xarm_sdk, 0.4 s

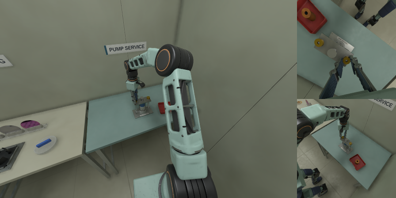R 595 114 168, -1 0 -100, -87 48 1, 27. Base. Camera 3 119 690, 74 -14 -66, -19 -98 0
arm.set_servo_cartesian([595.0, 113.8, 168.5, 179.7, -0.2, -119.0])
arm.set_gripper_position(163)
base.move(0.0, 0.0, 0.0)

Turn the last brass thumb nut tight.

arm.set_servo_cartesian([595.1, 114.9, 169.4, 180.2, -0.3, -166.8])
arm.set_gripper_position(76)
base.move(-0.2, 0.1, 0.0)
